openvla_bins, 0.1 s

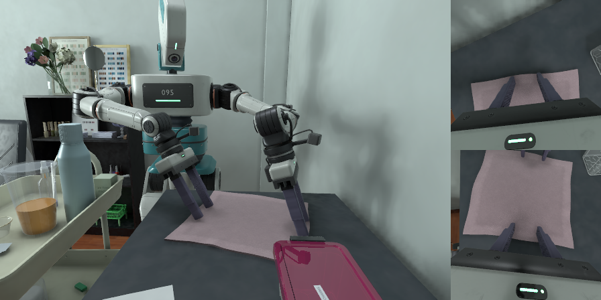R -61 159 672, 47 88 3, -32 21 -92, 60. L 187 178 596, 32 94 10, -32 21 -92, 60. Camera 1072, 1 -98 -22

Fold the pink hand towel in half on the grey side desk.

128 128 128 128 128 129 120 128 128 128 127 128 128 120
